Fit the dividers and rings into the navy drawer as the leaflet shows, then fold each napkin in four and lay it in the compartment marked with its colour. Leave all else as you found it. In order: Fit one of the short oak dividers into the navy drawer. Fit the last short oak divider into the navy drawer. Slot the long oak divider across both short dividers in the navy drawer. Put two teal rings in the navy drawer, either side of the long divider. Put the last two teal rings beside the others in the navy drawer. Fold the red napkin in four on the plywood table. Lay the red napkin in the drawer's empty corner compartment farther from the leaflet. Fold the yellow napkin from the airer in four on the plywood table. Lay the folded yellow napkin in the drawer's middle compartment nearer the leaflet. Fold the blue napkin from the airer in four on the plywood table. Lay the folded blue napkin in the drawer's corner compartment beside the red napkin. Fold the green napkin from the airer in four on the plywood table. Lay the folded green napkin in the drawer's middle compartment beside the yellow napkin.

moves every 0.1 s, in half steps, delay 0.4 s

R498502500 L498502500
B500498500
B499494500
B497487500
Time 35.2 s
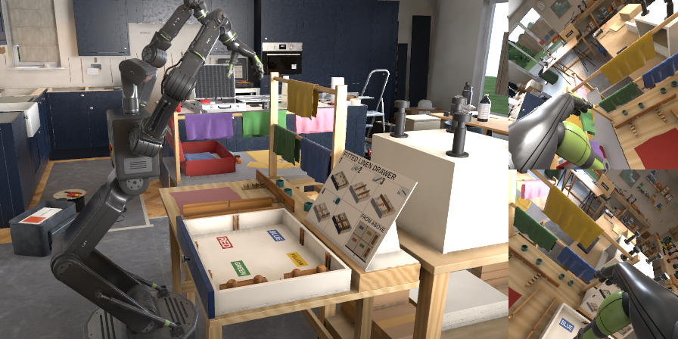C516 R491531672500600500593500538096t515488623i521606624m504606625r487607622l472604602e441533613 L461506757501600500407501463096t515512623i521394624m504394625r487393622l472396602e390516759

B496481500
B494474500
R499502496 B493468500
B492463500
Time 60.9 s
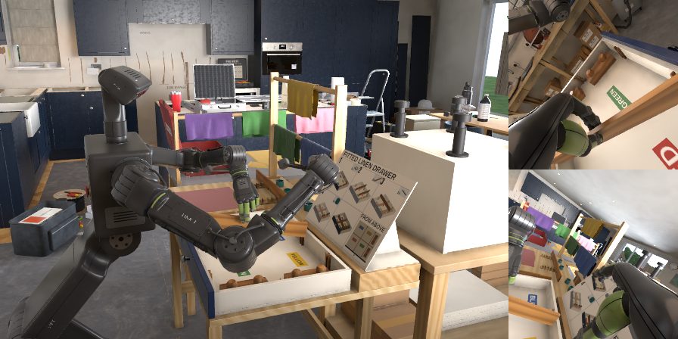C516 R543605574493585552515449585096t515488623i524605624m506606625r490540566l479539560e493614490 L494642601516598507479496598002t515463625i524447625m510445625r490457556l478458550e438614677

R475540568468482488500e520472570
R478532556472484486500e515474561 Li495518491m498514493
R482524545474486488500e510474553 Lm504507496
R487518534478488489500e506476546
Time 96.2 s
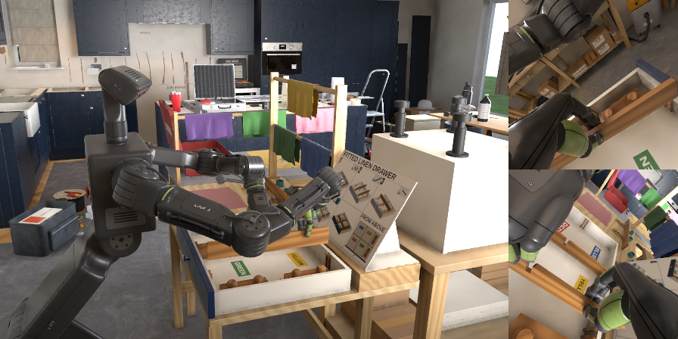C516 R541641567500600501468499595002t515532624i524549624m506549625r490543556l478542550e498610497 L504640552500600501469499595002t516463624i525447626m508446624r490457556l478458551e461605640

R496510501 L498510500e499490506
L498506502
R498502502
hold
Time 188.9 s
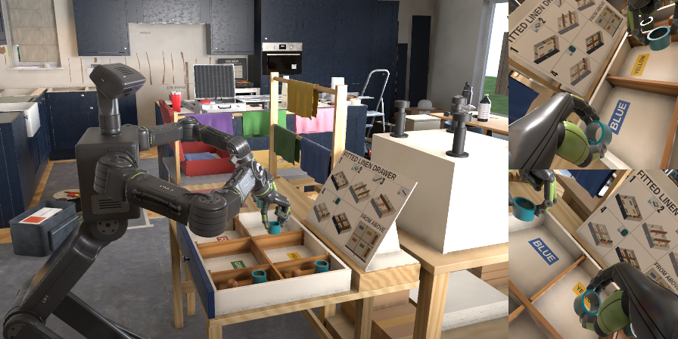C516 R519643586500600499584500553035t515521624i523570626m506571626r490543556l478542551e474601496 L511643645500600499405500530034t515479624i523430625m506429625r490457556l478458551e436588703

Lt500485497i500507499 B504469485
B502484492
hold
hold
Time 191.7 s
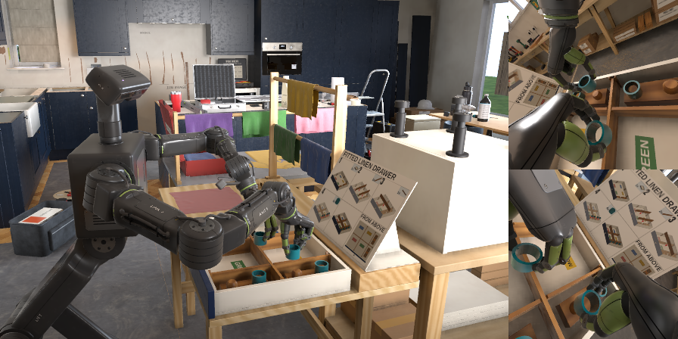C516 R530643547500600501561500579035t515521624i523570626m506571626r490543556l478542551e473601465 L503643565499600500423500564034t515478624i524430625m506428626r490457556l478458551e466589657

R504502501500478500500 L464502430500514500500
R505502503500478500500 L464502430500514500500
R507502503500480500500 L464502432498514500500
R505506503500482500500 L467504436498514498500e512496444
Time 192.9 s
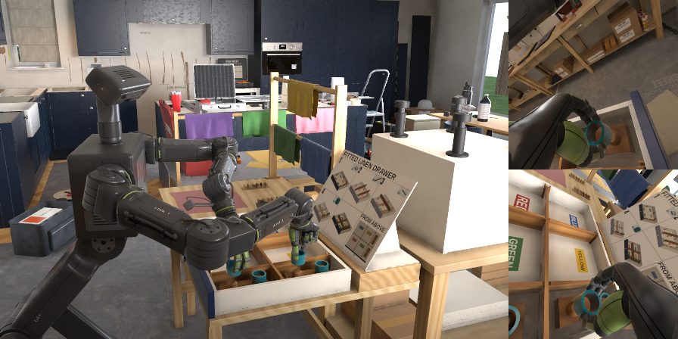C516 R533649548500600500531500595035t515521624i523570626m506571626r490543556l478542551e476604471 L486649531500600500439500580034t515478624i524430625m506428626r490457556l478458551e475593628

hold
Lt502485497i498508499
hold
hold
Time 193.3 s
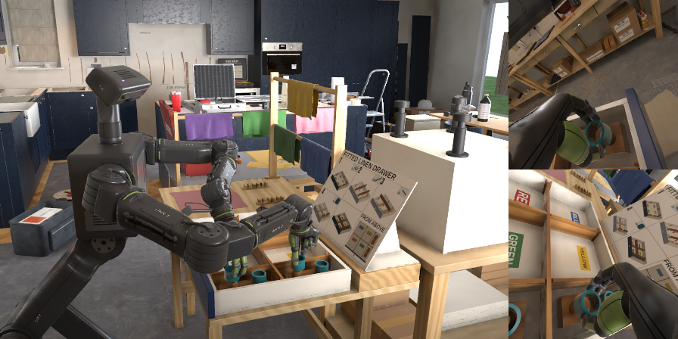C516 R533652548500600501531500595035t515521624i523570626m506571626r490543556l478542551e476606471 L485652531500600500439500580034t515478624i524430625m506428626r490457556l478458551e475594627

hold
R498498500 L498500500
R496498501 L498498500
hold
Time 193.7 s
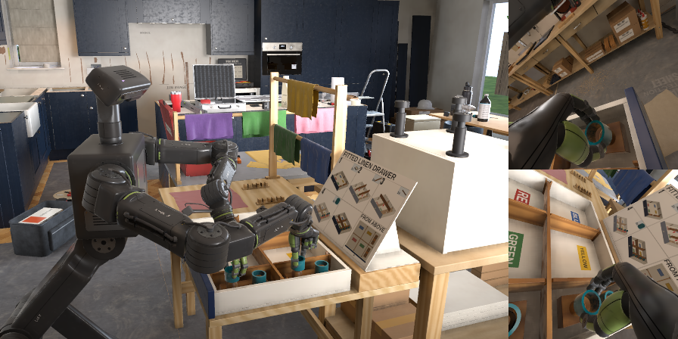C516 R533652548500600501531500595035t515521624i523570626m506571626r490543556l478542551e476606471 L485652531500600500439500580034t515479624i523430626m506429626r490457556l478458551e475595627

hold
hold
R498504502 L496506503
R498508502 L496508503
R498510502 L498510500
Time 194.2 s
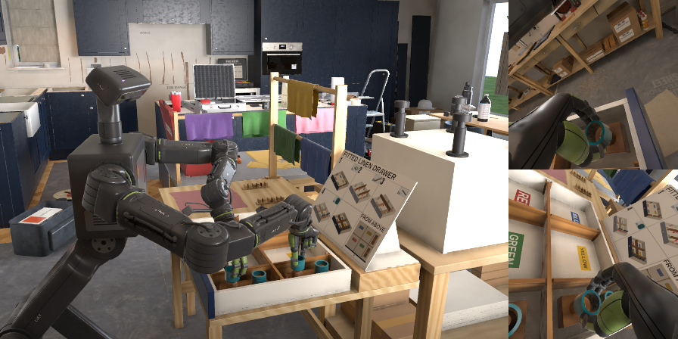C516 R533652548500600501531500595035t515521624i523570626m506571626r490543556l478542551e476606470 L485652531500600500439500580034t515479624i523430626m506429626r490457556l478458551e475594627

R498510500 L498512500
R498512500 L498512500
R498512500i499491498 L498512502
R498512502 L498512502
R498512502 L498514502
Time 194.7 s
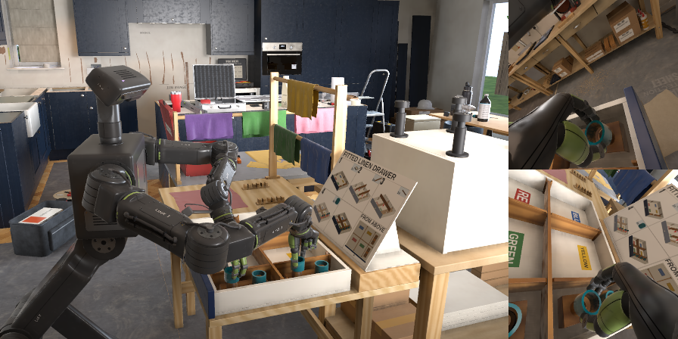C516 R533653548500600501531500595035t515521624i523570626m506571626r490543556l478542551e476606471 L485653531500600500439500580034t515479624i523430626m506429626r490457556l478458551e475596627

R498512500 L498512500t500485497i500508498
R498512500 L498512500
R498512500 L498512502
R498510502 L498512502
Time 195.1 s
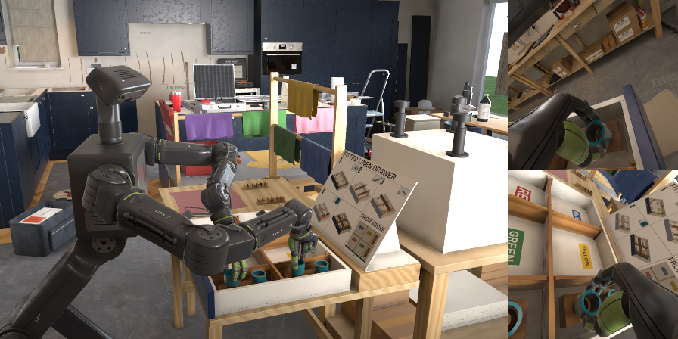C516 R533656548500600501531500595035t515521624i523570626m506571626r490543556l478542551e475608471 L485656531500600500439500580034t515479624i523430626m506429626r490457556l478458551e475597627

R498510502 L498512500
R498512500 L498512500
R498510500 L498510502
R498508500 L498512502
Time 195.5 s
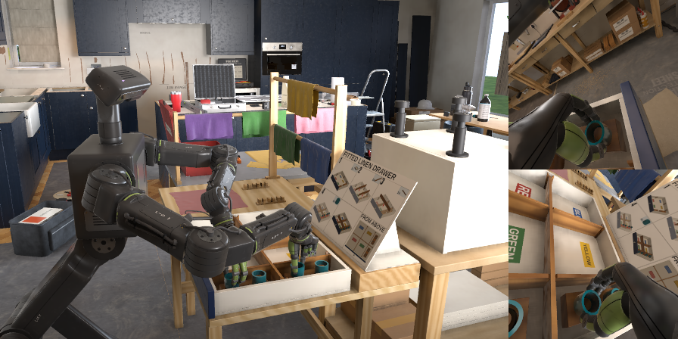C516 R533658548500600501531500595035t515521624i523570626m506571626r490543556l478542551e475609471 L485658531500600500439500580034t514479624i524430626m506429626r490457556l478458551e474599627

R498510500 L498514502
R498512500498500500500 L498516502
hold
hold
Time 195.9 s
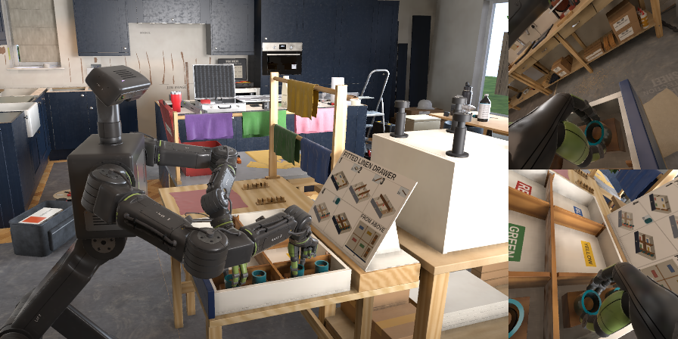C516 R533659548500600501531499595034t515520625i523570626m506570626r490543556l478542551e475609471 L485659531501600500439501579034t514479624i524431625m506429625r490457556l478458551e474600627

L498514502
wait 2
R500508500 L498510502
R500506500 L498508502
R498504500 L498504502
R498500500 L498502502t502484497m501506499
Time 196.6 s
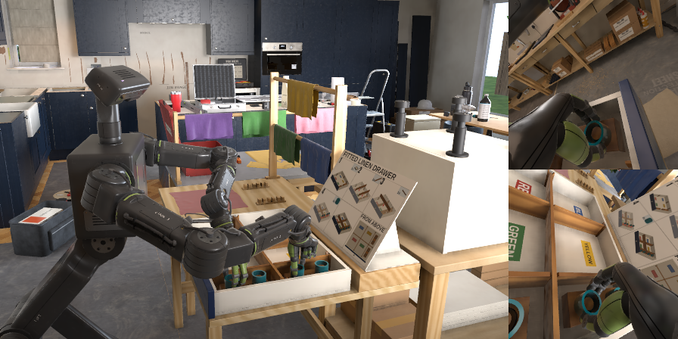C516 R533660548500600500531500595034t515520625i523569626m506570625r490543556l478542551e475609471 L485660531501600500439501579034t514479624i524431625m506429625r490457556l478458551e474600627

hold
hold
hold
Rt501508499i500496499m500496499 Lt501492499i499504499m500503499
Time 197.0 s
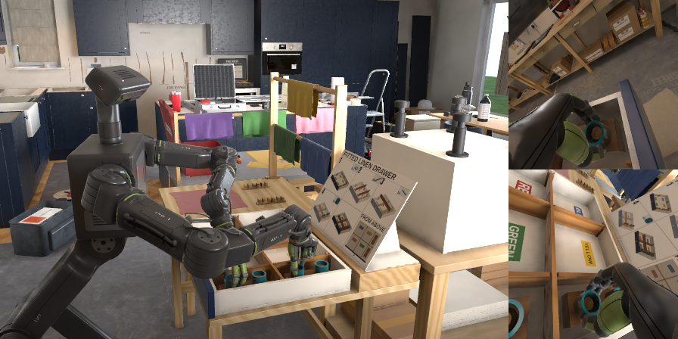C516 R533659548500600500531500595034t515520625i523569626m506570626r490543556l478542551e475609471 L485659531500600500439500579034t514479624i524431625m506429625r490457556l478458551e474600627

Rt500499500i500499500m500499500 Lt499500500i500501500m499500500
Rt500498500i500502500m500502500 Lt500502500i500498500m500498500
Rt500496500i500504500m500504500 Lt500504500i500496500m500496500
Rt500496500i500509500m500507500r500499502l500499501 Lt500505500i500493500m500494500r500501502l500501501
Ri500506500m500505500r501497503l501497503 Lt500503500m500496500r500502506l501503503
Rt500500499r500498506l501498505 Lt501500500i500497500r500501504l500501504
Rt500502500r500499504 Lr500503504l500501503
Ri500499500l500500502 Lt500499500r500501505l500501505
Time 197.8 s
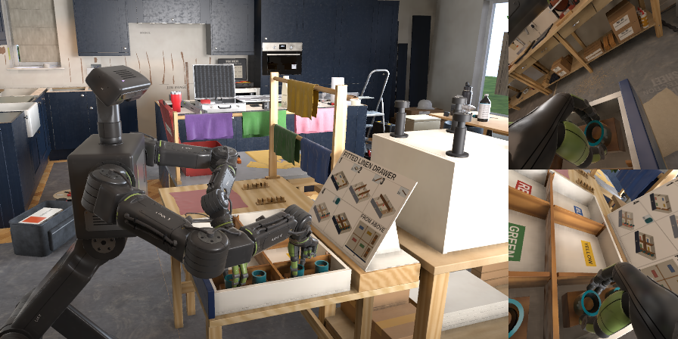C516 R533659548500600500531500595041t515517625i524573626m506573626r490543556l478542551e475609471 L485660531500600500439500579041t515482625i524427625m507426626r490457556l478458551e474600627

Rt500501500r500500502l500500502
Rr500500502 Lr500499503l501500504
Rr500500502 Lr500500502l501500502
Rr500500502l500500502 Lr500500501
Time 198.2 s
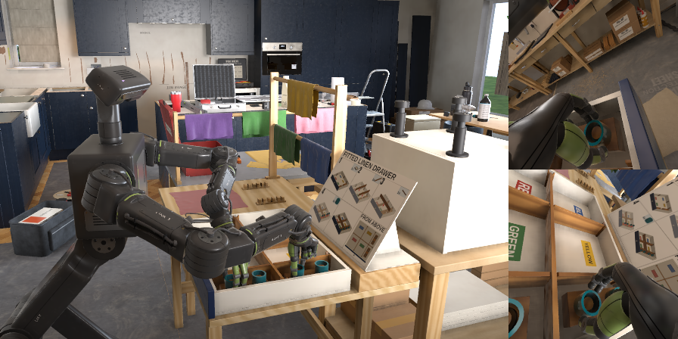C516 R533659548500600500531500595046t515516624i524578626m506577626r490540562l479539556e475609471 L485660531500600500439500579046t515484625i524423626m507423626r490460561l478460555e474600627

R498496500r500500502 L498496500
R498488500r500500502 L498488500
R498476500l501500501 L498476500
R498466502 L498466502
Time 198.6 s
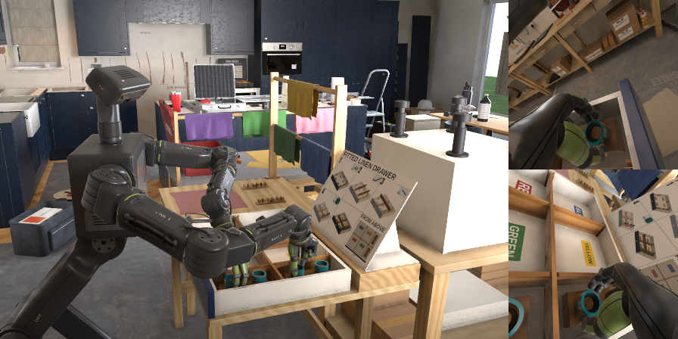C516 R533659548500600500531500595045t515517624i524577626m506577626r490540564l478539558e475609471 L485660531500600500439500579046t515483625i524423626m507423626r490460566l479461559e474600627

R498456502 L499458504
R496450503500502500500 L499452508e501464510
R491458505500508500500 L500458526500494500500e499466524
R486472512500516500500 L503472552500486500500e495478547
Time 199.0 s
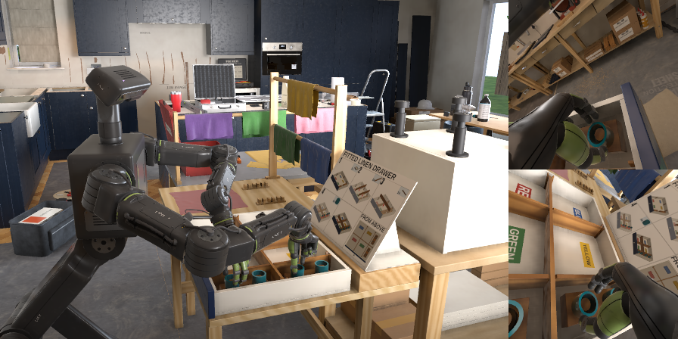C516 R533655548500600500531500595045t515517624i524577626m506577626r490540566l479539559e476607471 L485655531500600500439500580046t515483625i524423626m507423626r490460566l479461560e475597627

R476490518500520500500 L506490574500482502500m500501500e491490562
R477492521500524498500e497488490 L510494583500480500500e488490570
R473502520500526500500 L506502588500478502500e480498572
R477492520502526500500 L508494586500478500500e476490574
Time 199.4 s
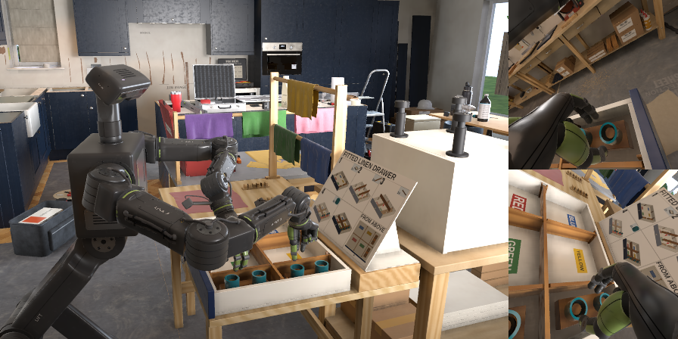C516 R531646549500600500537500593045t515517624i524577626m506577626r490540566l479539559e476603470 L486646537500600500436500577046t515483625i524423626m507423626r490460566l479461560e474591633

R475502520500524502500 L506504586502478500500
R477500520500524500500 L508500586502478500500
R475500520500526500500 L508500586500480500500
R475500520500526500500 L508498586500480500500
